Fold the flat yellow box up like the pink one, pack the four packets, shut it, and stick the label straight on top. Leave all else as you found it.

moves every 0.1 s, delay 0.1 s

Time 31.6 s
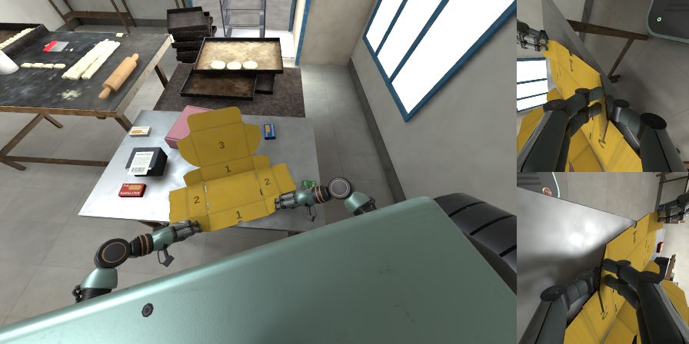C560 R521660305422562498438422495000t500492645i512507647m488507646e604612237 L445660283567562540445578472000t500508645i512494646m488493646e411612181

R501495506473505499500 L496495505477496487500
R500494510466507499500 L494495508471494483500
R500495511465508499500 L494495508470492482500
R500495510465509499500i500485493m500481491 L495494508469491482500
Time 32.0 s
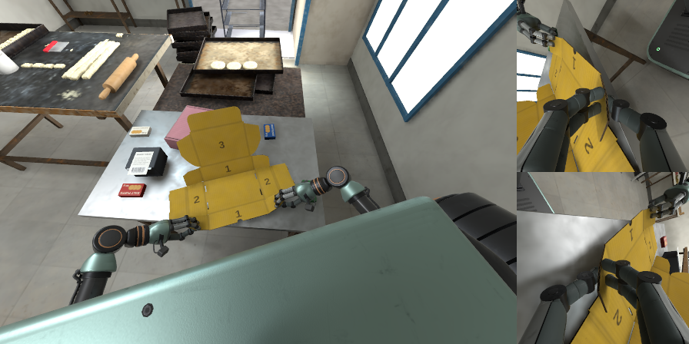C560 R521659307421559482438426527000t500492645i512505646m488509647e601615245 L444659285576559527461574446000t500508645i512495646m488492647e409615189

R500495509466510498500 L495494508469490483500i500512494m500520490
R500495509466511497500 L495495508470489484500
R500495510466512496500 L495496508470488485500
R499496510468513494500 L495497509470487487500
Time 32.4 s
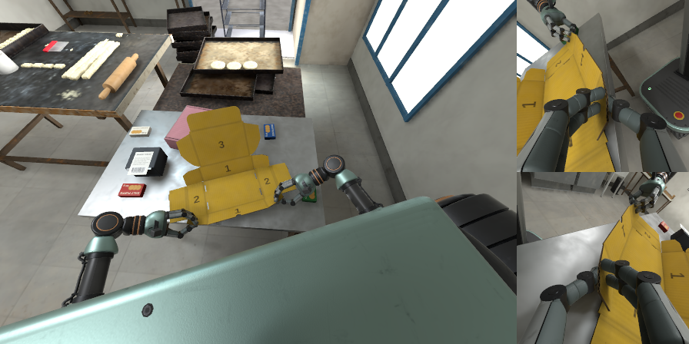C560 R521656311419548467444450566000t500492645i512505646m488509647e595620254 L442656288586549516487551415000t500508645i512495645m488491647e409619201

R499497510468514493500 L496497509469486489500
R499498509469515491500t500521488i500487493m500479489 L496498509468485491500
R499498509469515489500 L496498509468485493500
R498498509470515487500 L497499508468485495500
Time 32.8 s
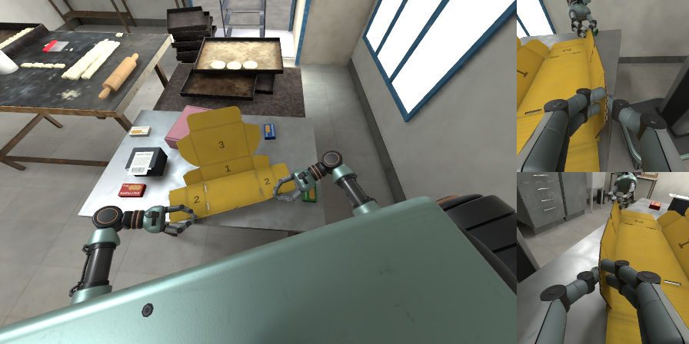C560 R520655314417541464454485588000t500492645i512505646m488510647e591621260 L441655292590541514508516402000t500508645i512496645m488491647e410621207

R498499510471514486500 L497499509468485496500i500510496m500522489
R498500511470513486500i500489495m500478489 L497500510467487495500
R497502512470513487500 L496502512467488494500
R496503513470513487500 L496504513467488495500
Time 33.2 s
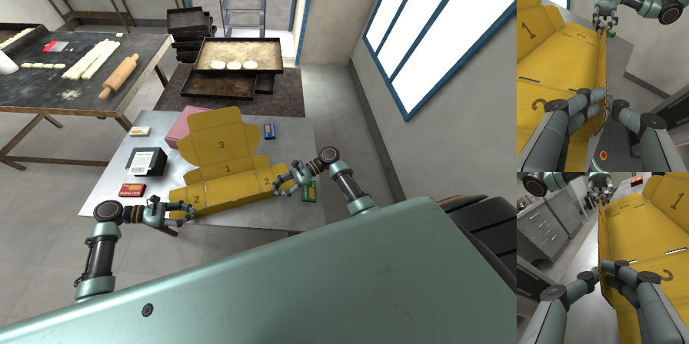C560 R519655319417540462476536590000t500492645i512504645m488510647e588622264 L440655296591540513528465410000t500508645i512496645m488491647e410622213

R496505512470513486500 L497506512467487496500
R497506511472515485500 L497507510468485498500
R497507508476518483500 L498508508470482501500
R497506506482518481500 L499507506473481506500
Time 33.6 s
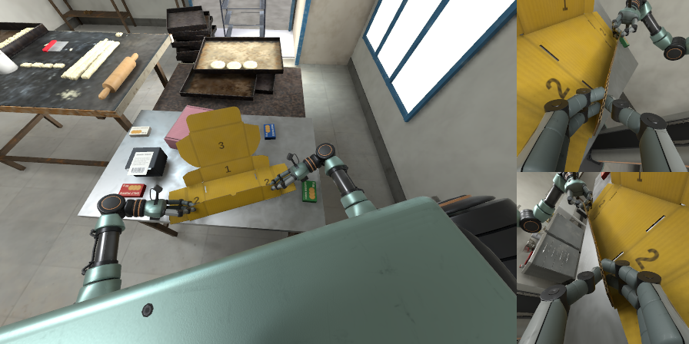C560 R517658324417541463503571570000t500493645i512505646m488510647e583623269 L438657301591541513540429442000t500508644i512495645m488491647e412623219

R498504504488515482500 L500505504479484508500
R499503503493510488500t500519490i500487494m500477488 L500503503488490507500t500481490m500523488
R499503502497504495500 L500503502496496503500
R500502501503497504500i500490495m500475486 L500502501504504499500i500508496m500525486
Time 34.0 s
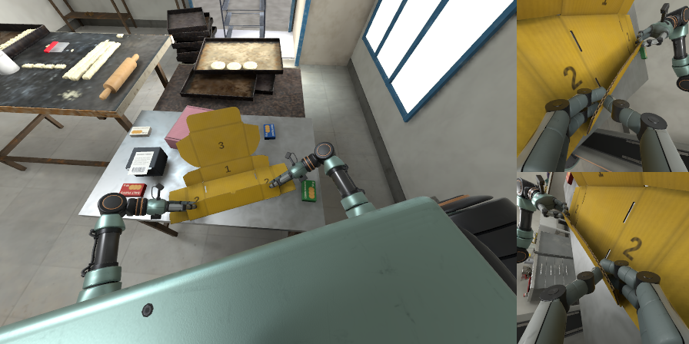C559 R516659327420551470528578556000t500493644i512504646m488511648e583623268 L438659304584551518554422468000t500508644i512496645m488490648e412623219

R500500498509491510500 L500500499511509496500
R502498495516484515500 L501498496521515496500
R503495492522480518500 L502495492529519496500
R504493489527480519500i500487494m500478487 L503493489533521499500i500511495m500523487
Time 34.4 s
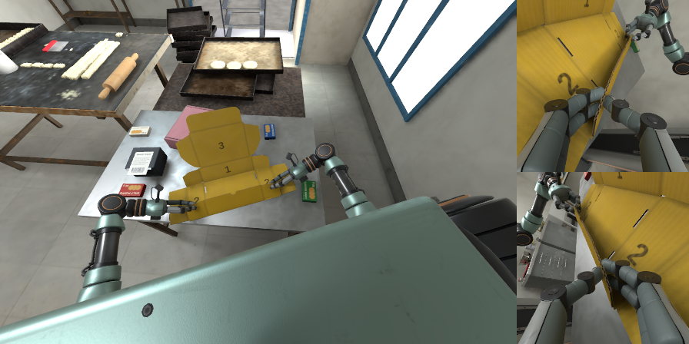C560 R517658325417544465508571570000t500493644i512506646m488509647e584623268 L438658302589544515544429445000t500507644i512494646m488492647e412623218

R504492488531481518500 L503492487535520502500
R504493487534482516500 L503494486537517505500
R504495487534485514500 L503495486536515506500
R504497487533487513500 L503497487535513507500
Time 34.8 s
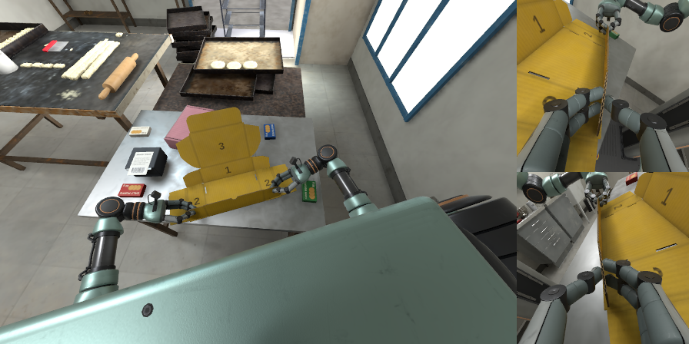C560 R518656320417540462473532591000t500493645i512506646m488508647e585623267 L439656298591540513527468409000t500507644i512494646m488492647e411623216

R505498487532488512500t500515493i500489496m500484492 L503498487534512507500t500486493i500509496m500517491
R505499489528491512500t500505498i500496499m500494498 L503500488531510505500t500495498i500503499m500506498
R504500490525493511500t500499500i500501500m500501500 L502501489527508504500t500501500i500499500m500499500
R503501493517495508500t500498500i500502500m500503500 L501501492518505502500t500502500i500498500m500498500
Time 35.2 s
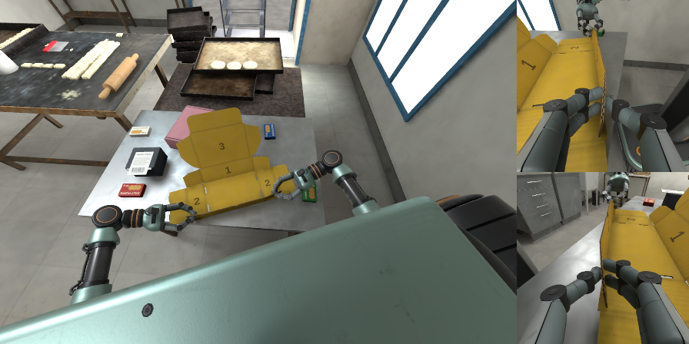C560 R520655316415540467458486590000t500492645i512507647m488508647e591621261 L441655293590540517512514402000t500508645i512493646m488492647e410621208

R502501496509497504500t500501499i500499499m500500499 L500501495510502501500t500499500i500501500m500499500
R502500499503499502500t500500499i500500499m500501500 L499500499504501500500t500500499i500500499m500499500
R502498500t500497499i500503499m500504500 L498499499t500503500i500497500m500496500
R507494500t500488500i500513499m500511500 L494494496t500513500i500487500m500489500
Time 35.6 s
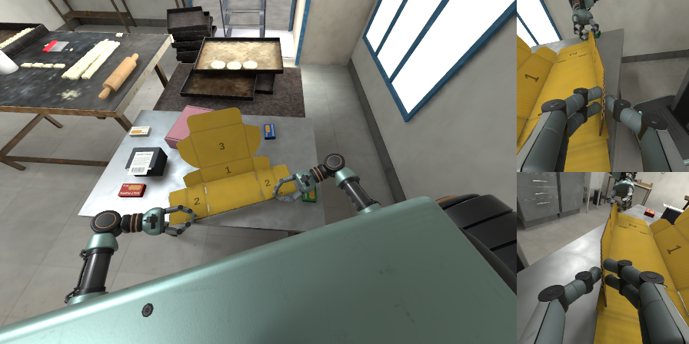C560 R521655315414539468456473586002t500490645i512509647m488510646e593620258 L441655292590539519509527404002t500510645i512492646m488490647e409620204

R513488500t500494500i500507500m500504500 L489488493t500506500i500494500m500496499
R520483501t500490500i500511500m500509500 L484483490t500510500i500490500m500491499
R521482501t500494500 L482482490i500493500
R515488501i500505500 L487488493m500494500
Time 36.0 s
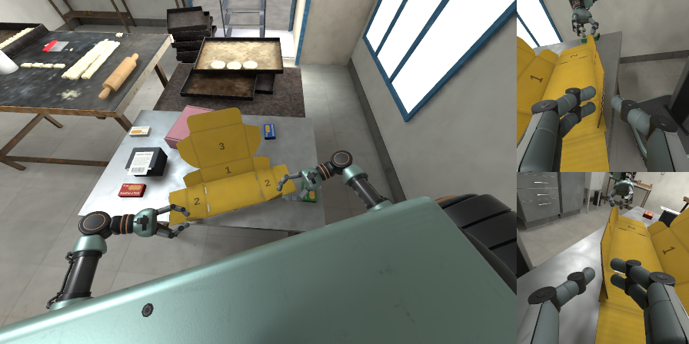C560 R526651315414539468456473586022t500480645i512519646m488519646e600617259 L436651289590539519509527404022t500521645i512481646m488482646e403617202

hold
L500499499
hold
R498498499t500499500i500501500m500501500 L499499501500499500500t500502500i500498500m500497500
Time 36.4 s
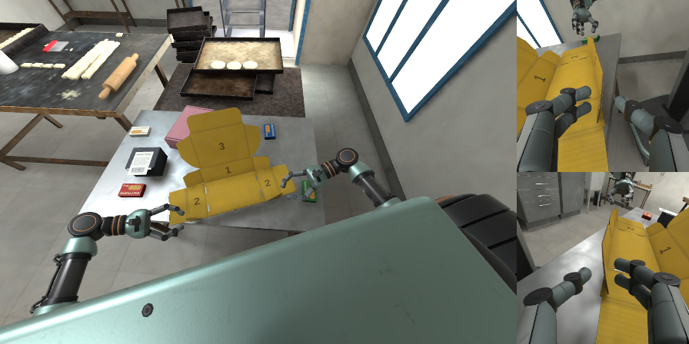C560 R529649316414539468456473586028t500477645i512522646m488523646e604613260 L433649288590539519509527404029t500524645i512477646m488478646e399613200

R487493503500501500500 L490498511497497502500
R474489508500501499500t500498500i500502500m500502500 L479498524493495505500t500505500i500495500m500495500
R459490513499502498500 L468502537489493507500m500496500
R448494517499502498500t500498500i500502500m500502500 L461510545486490508500t500504500i500495500m500496500
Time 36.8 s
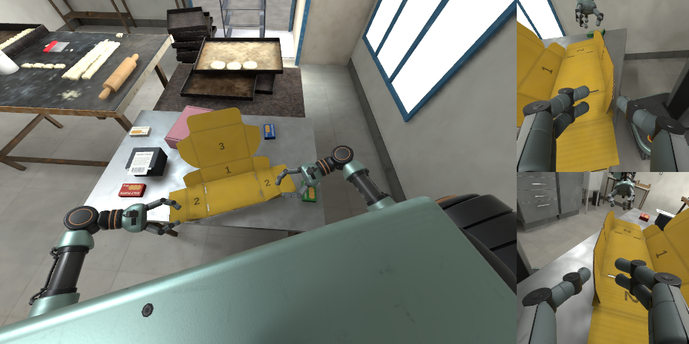C559 R524647317413539469457473586030t500476645i512523646m488523646e600616261 L429648293588543520511523403035t500527645i512475647m488475646e397614205

R441501519499503498500 L460521547486490509500t500504500i500495500m500496500
R442507518499503497500t500498500i500502500m500502500 L464529542487491508500t500504500i500496500m500495500
R444512517499503497500 L472530533490492507500t500504500i500497500
R444514517500503497500t500498500i500502500m500502500 L479526525492494506500i500498500
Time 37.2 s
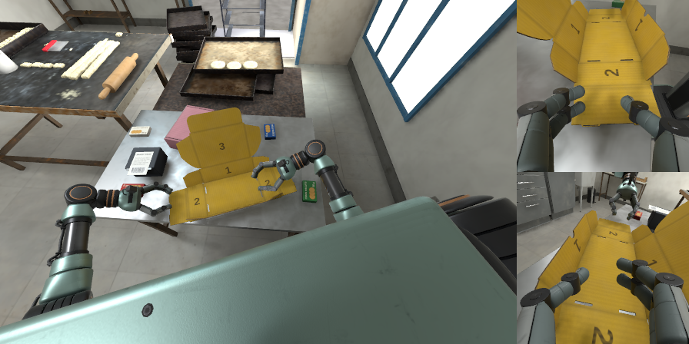C560 R499647325414542471459477588035t500473645i512526646m488526647e575626265 L412658312579557522524504403046t500532645i512469647m488469646e399616225

R444516517500503498500 L488515513496497504500
R447516516499503498500t500498500i500502500
R455514514499503498500m500501500
R465511511500502498500 Lm500497501
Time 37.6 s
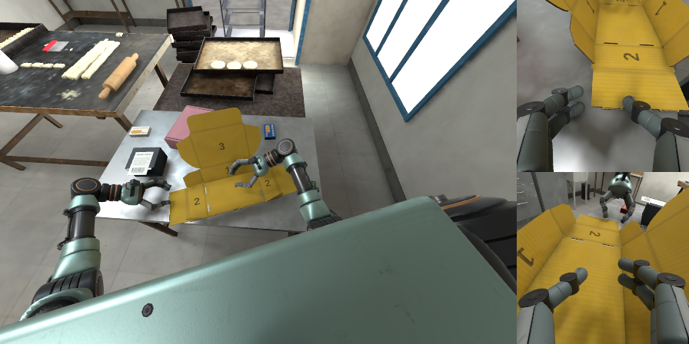C560 R476654333414544474462479590039t500471645i512528646m488527647e551627271 L407663318576561522527501404049t500534645i512467647m488469646e400615236

R480507507
R494502502 L501502498m500497501
hold
L501502498m500496501
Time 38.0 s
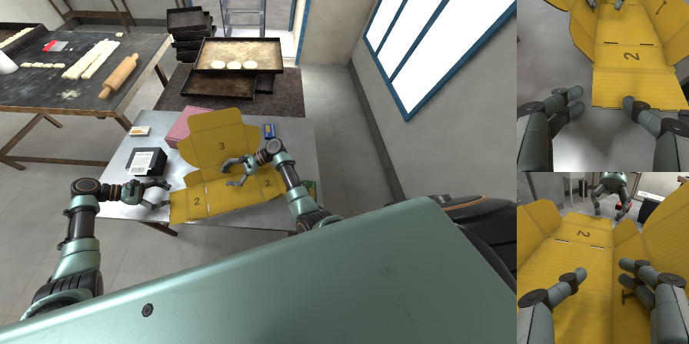C560 R469657335414545475463480591040t500471645i512528646m488528647e543625274 L407663318576561522527501404049t500534645i512467647m488469646e401615236

hold
Lm500496501
R500497500 L501500499
R500491500e500491500 L501493498m500495501e501492501
R500482500e500482500 L501483498e501483500
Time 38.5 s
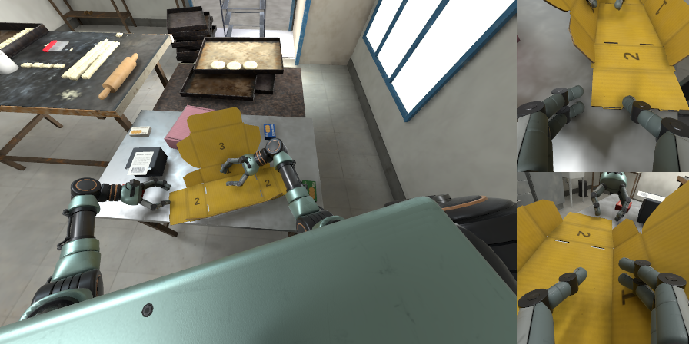C560 R469656335414545475463480591040t500471645i512528646m488528647e543625274 L407663318576561522527501404049t500534645i512467647m488468646e400615236

R501474499e500476500 L501474499m500499500e500476500
R502472498e500477500 L502472498m500502500e499477500
R502474498e500478500 L502473498e500478500
R501479499e500478501 L501478499e501478501
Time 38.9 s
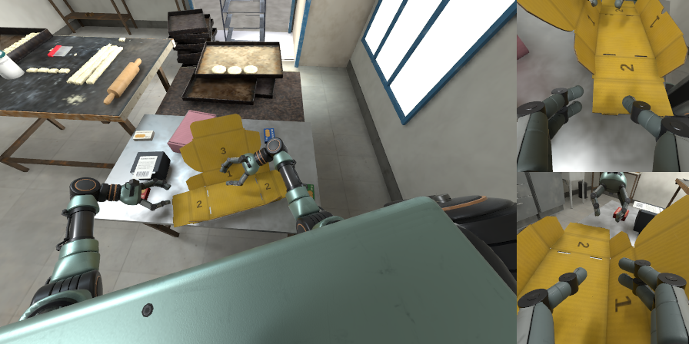C560 R469656335414545475463480591040t500471645i512528646m488528647e543625273 L408663318576561522527500404051t500534645i512467647m488465647e401615235

R500486500e500480502 L501486500e502480504
L501494500
hold
hold
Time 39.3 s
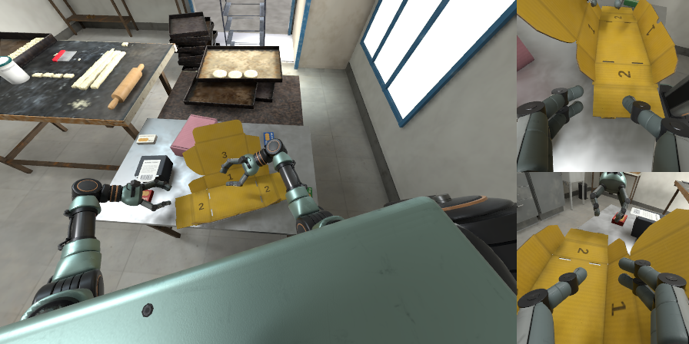C560 R469657335414545475463480591040t500471645i512528646m488528647e543625274 L408664318576561522527500404050t500534645i512467647m488466647e401615236

hold
hold
L501499499 B497497500
B489489500
B479477500
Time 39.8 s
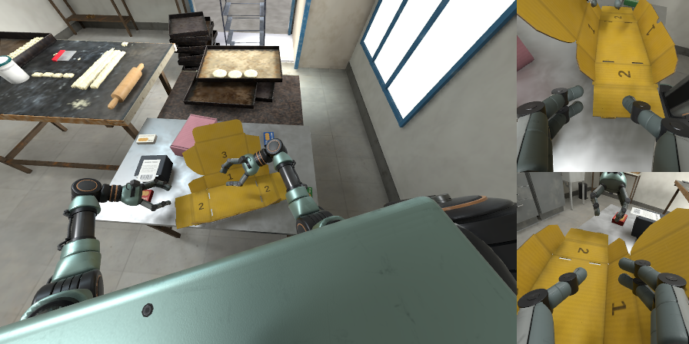C560 R469657335414545475463480591040t500471645i512528646m488528647e544625274 L408664317576561522527500404050t500534645i512467647m488466647e401615235

B470467500
B468465499
B474473499
B485484500
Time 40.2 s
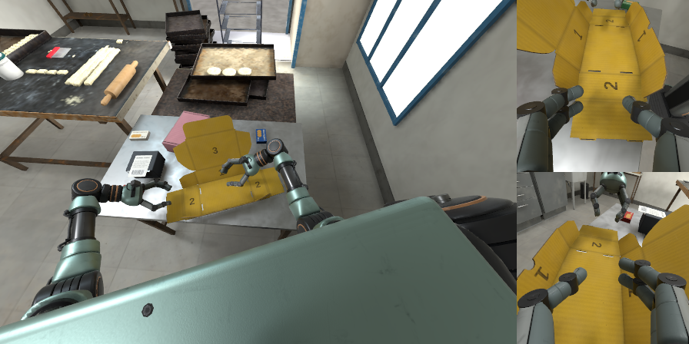C560 R469657335414545475463480591040t500471645i512528646m488528647e544625273 L408664317576562522527500404050t500534645i512467647m488466647e401615235

R493501503
hold
hold
hold
